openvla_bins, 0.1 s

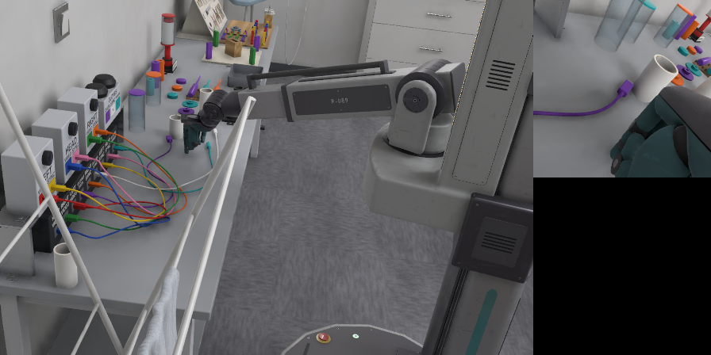R -241 -81 1885, -23 88 42, -41 -48 78, 0, tips 22 45 80, 18 50 119, 6 36 87, -9 31 78, -20 32 71. Base. Camera 874, 10 -87 -48

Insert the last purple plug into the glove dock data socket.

128 122 125 128 128 128 0 128 128 128 128 128 128 128 128 128 128 128 128 128 128 128 128 128 128
